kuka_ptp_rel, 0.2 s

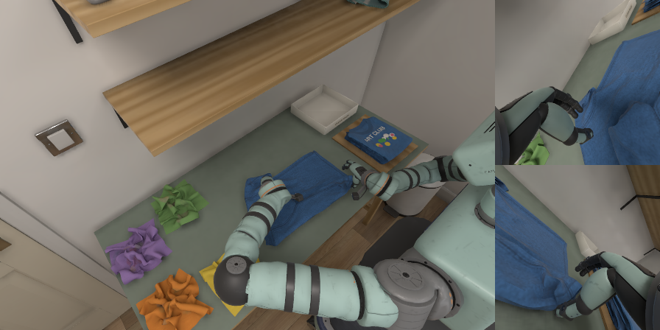R joints 31 33 -56 129 35 -142 137, 417 -146 817, 28 -13 -95, 87 -39 30, 65, tips 13 0 104, 18 78 105, 4 78 105. L joints 83 69 -87 115 58 -49 75, 531 162 882, 8 -4 -100, -90 43 -9, 30, tips 13 -18 104, 18 -61 105, 3 -61 105. Torso joints 217. Base. Camera 127 509 1720, 52 -35 -78, -63 -78 -7

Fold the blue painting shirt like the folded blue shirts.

R: PTP_REL {A1 1.53, A2 1.55, A3 1.10, A4 -0.97, A5 0.87, A6 2.55, A7 -1.34}
R: GRIP(65.3)
